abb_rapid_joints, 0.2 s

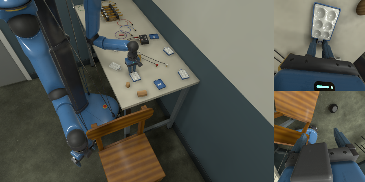R joints 24 17 93 0 -110 -24, 494 -404 59, 0 0 -100, 0 -100 0, 94. L joints 9 -18 124 0 -106 142, 319 251 16, 0 0 -100, -49 -87 0, 24. Torso joints 730. Base. Camera 825 -522 1000, -30 52 -80, 83 56 6
T_ROB_R: MoveAbsJ [24.4,17.5,92.6,0.0,-110.0,-24.4], vmax, fine, tool0;
T_ROB_R: g_MoveTo 94.0;
T_ROB_L: MoveAbsJ [8.6,-17.7,123.8,0.1,-105.9,141.9], vmax, fine, tool0;
T_ROB_L: g_MoveTo 23.8;
Set_torso [729.6];
Set_base [0.0,0.0,0.0];

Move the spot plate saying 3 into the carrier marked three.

T_ROB_L: g_MoveTo 32.4;
